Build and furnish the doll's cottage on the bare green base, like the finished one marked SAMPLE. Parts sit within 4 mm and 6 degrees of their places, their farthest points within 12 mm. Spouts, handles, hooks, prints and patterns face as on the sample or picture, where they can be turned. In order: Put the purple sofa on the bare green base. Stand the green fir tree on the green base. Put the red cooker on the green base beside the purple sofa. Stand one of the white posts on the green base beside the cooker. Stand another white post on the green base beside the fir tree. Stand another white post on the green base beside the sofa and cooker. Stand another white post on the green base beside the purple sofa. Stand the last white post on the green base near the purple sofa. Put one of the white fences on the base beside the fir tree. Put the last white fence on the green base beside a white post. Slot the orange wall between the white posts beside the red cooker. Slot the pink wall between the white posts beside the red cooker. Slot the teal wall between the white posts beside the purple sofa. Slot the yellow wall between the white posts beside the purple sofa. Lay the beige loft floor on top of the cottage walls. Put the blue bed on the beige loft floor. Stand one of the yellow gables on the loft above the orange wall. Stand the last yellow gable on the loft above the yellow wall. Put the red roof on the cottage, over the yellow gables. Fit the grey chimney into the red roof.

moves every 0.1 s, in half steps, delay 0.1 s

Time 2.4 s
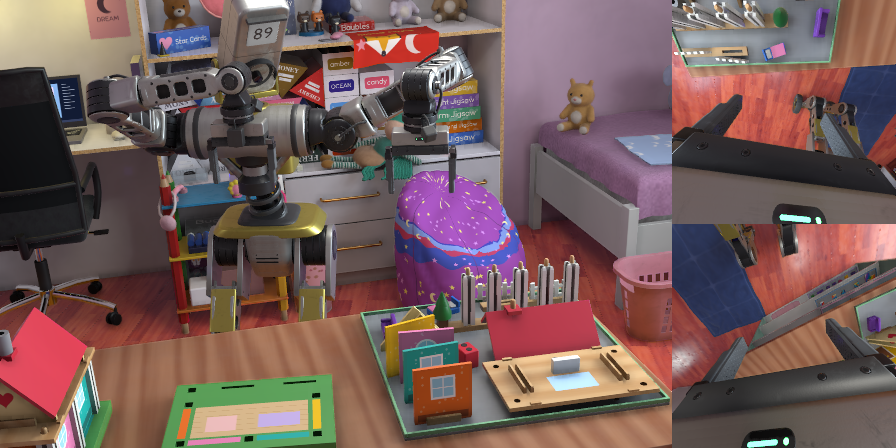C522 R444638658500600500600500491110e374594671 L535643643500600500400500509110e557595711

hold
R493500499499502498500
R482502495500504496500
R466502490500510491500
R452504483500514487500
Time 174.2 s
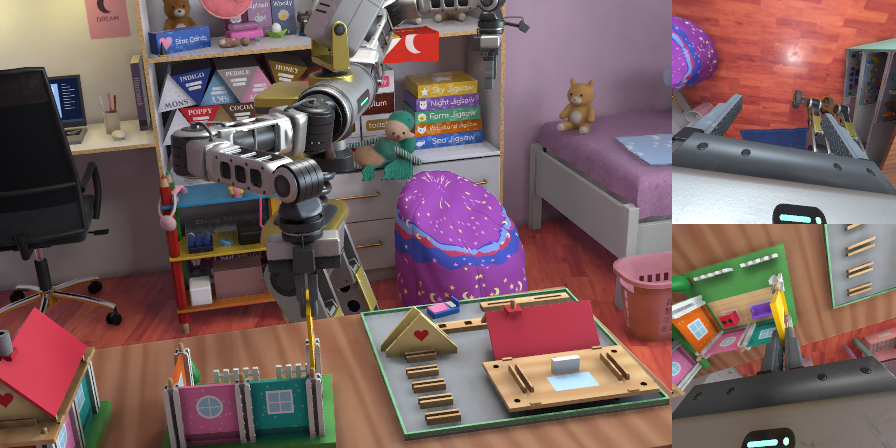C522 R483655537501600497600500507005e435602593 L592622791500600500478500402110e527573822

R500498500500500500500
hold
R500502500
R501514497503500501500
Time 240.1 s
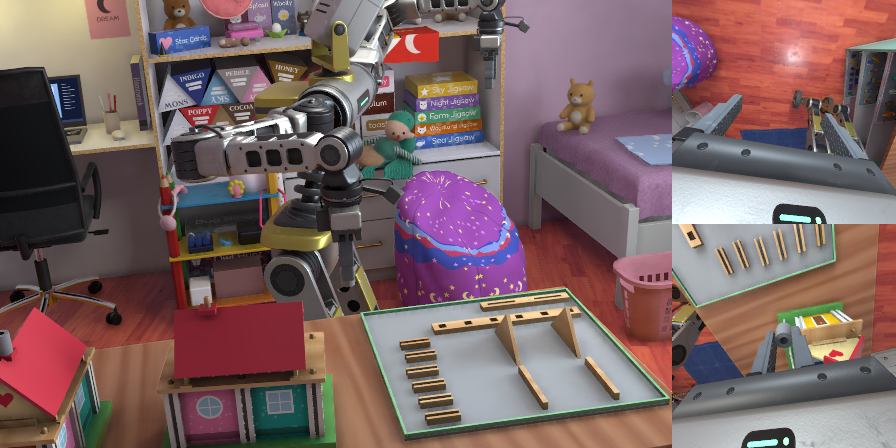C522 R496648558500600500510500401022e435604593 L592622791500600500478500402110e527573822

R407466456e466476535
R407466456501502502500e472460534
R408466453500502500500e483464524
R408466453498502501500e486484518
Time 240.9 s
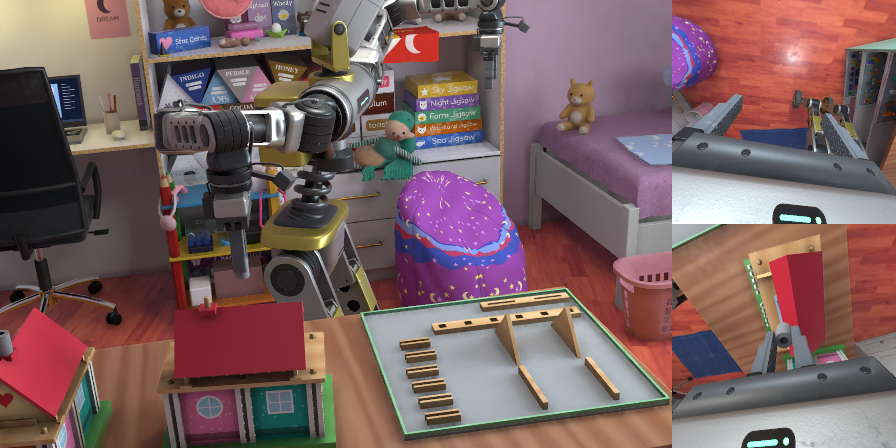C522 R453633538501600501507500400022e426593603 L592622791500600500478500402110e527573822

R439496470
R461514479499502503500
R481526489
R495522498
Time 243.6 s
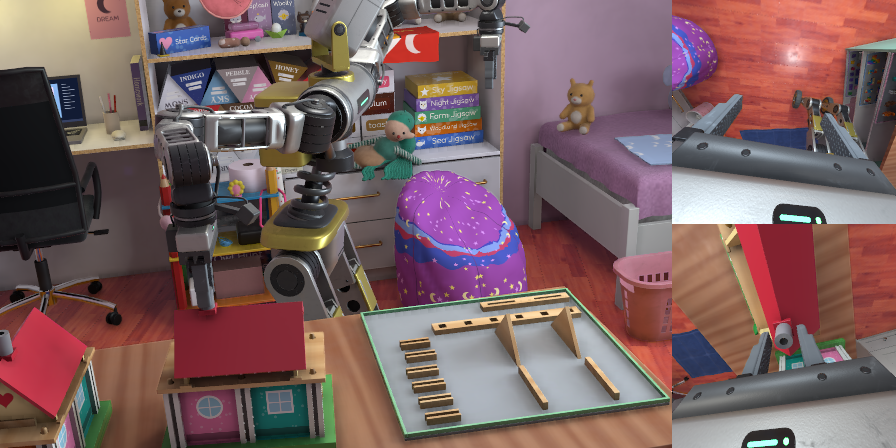C522 R444644534500600500507500400037e425596603 L592622791500600500478500402110e527573822

R500484500
R502468499
R508450503
R520444510e505484497
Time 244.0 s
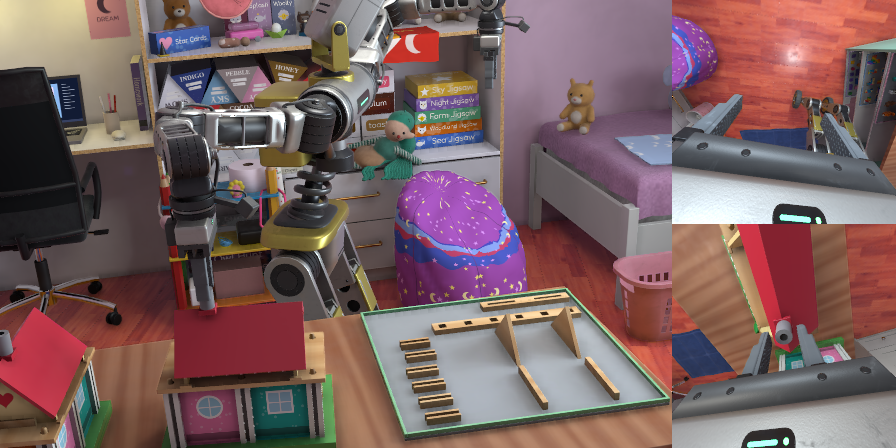C522 R444639534500600500506500400037e426593603 L592621791500600500478500402110e527573822

R544458521e501492502
R568478529
R578492533
R581498534500500500540
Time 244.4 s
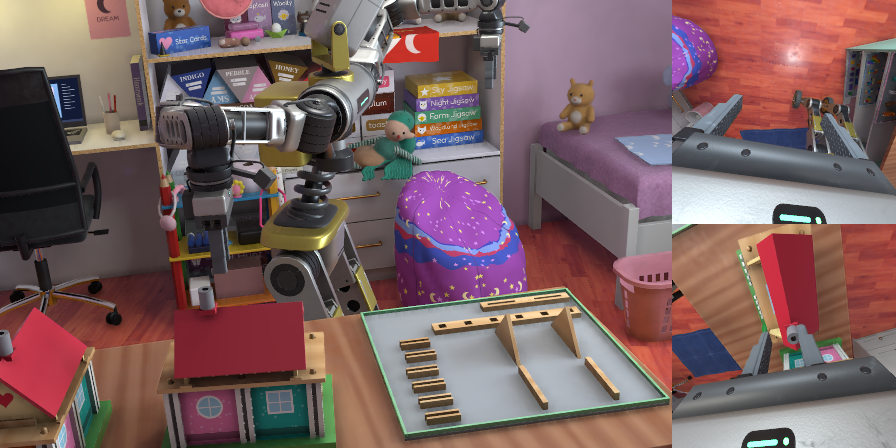C522 R453632538500600500507500400037e426592603 L592622791500600500478500402110e527573822

R578500533500500500540
R570500530502500499540
R560500527501500497535
R549502523
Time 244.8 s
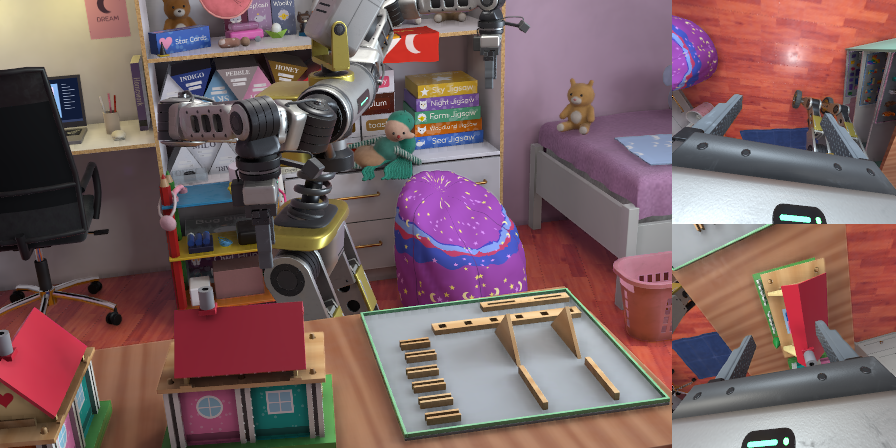C522 R470631545500600500506500400084e428590602 L592622791500600500478500402110e527573822

R534502515500500500500
R521500507
R511500504
hold
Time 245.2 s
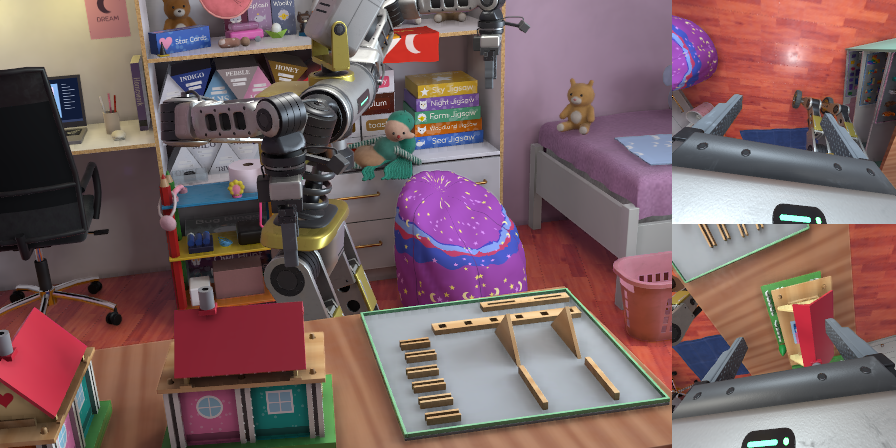C522 R478632548500600500506500400110e430590600 L592622791500600500478500402110e527573822

hold
hold
hold
hold
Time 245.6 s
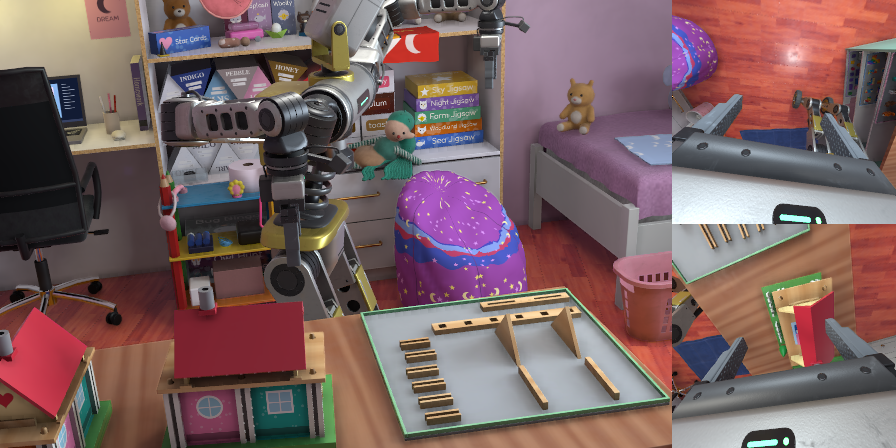C522 R478632548500600500506500400110e430590600 L592622791500600500478500402110e527573822

hold
hold
hold
hold
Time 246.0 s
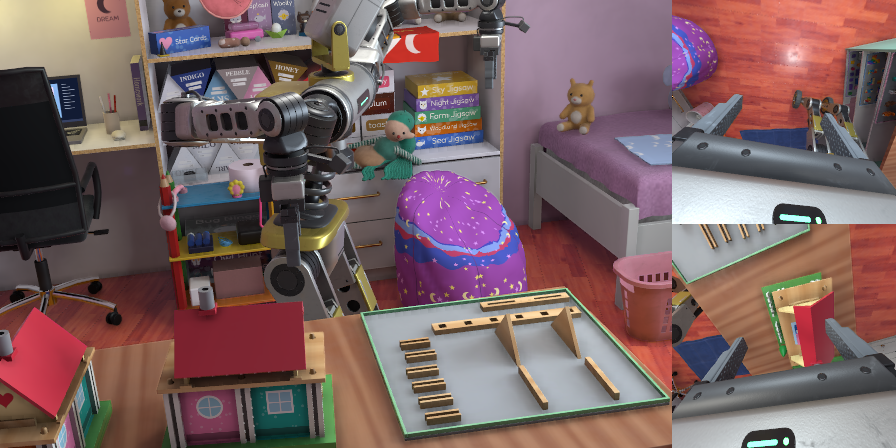C522 R478632548500600500506500400110e430590600 L592622791500600500478500402110e527573822

done
